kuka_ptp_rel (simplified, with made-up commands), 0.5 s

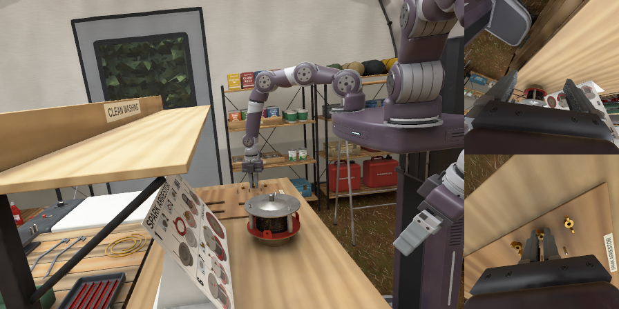R joints 26 71 11 83 1 14 -96, 435 -369 804, 0 0 -100, -94 34 0, 13. L joints 74 24 47 88 29 46 -159, 212 436 968, 24 -43 -87, 86 50 -1, 94. Torso joints 819. Base. Camera 554 886 1271, -2 -97 -23, -99 5 -10

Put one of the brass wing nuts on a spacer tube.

R: PTP_REL {A1 -9.25, A2 -10.15, A3 2.11, A4 9.27, A5 -0.61, A6 -1.39, A7 -9.19}
R: GRIP(0.0)
